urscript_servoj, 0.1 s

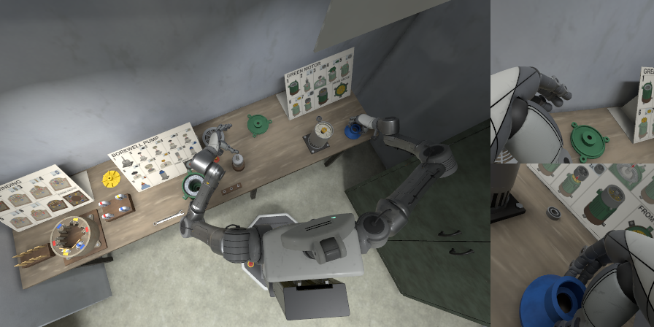R joints 72 69 -125 76 23 18 69, 662 -458 53, 0 0 -100, 80 60 0, 49, tips 13 17 134, 26 82 135, 7 83 135, -11 44 69. L joints 10 36 1 139 47 -77 71, 556 240 291, 19 -74 -64, -97 -26 1, 104, tips 8 15 130, 25 -117 132, 7 -117 133, -12 -118 128. Torso joints 812. Base. Camera 97 202 1436, 28 -1 -96, -7 -100 -1
servoj([1.2532, 1.2128, -2.1795, 1.3331, 0.3949, 0.3070, 1.1991]) # right
rq_move(134) # right
set_thumb([0.013, 0.017, 0.134]) # right
set_index([0.026, 0.082, 0.135]) # right
set_middle([0.007, 0.083, 0.135]) # right
set_ring([-0.011, 0.044, 0.069]) # right
servoj([0.1712, 0.6279, 0.0205, 2.4203, 0.8148, -1.3436, 1.2348]) # left
rq_move(0) # left
set_thumb([0.008, 0.015, 0.130]) # left
set_index([0.025, -0.117, 0.132]) # left
set_middle([0.007, -0.117, 0.133]) # left
set_ring([-0.012, -0.118, 0.128]) # left
set_torso([0.812])
set_base([0.000, 0.000, 0.0000])

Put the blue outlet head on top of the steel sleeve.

servoj([1.2922, 1.2257, -2.2098, 1.3506, 0.3787, 0.3197, 1.2166]) # right
rq_move(173) # right
set_thumb([0.014, 0.040, 0.130]) # right
set_index([0.025, 0.070, 0.133]) # right
set_middle([0.007, 0.072, 0.132]) # right
set_ring([-0.011, 0.044, 0.067]) # right
servoj([0.1692, 0.6283, 0.0223, 2.4217, 0.8160, -1.3429, 1.2342]) # left
set_index([0.025, -0.118, 0.132]) # left
set_ring([-0.012, -0.117, 0.129]) # left
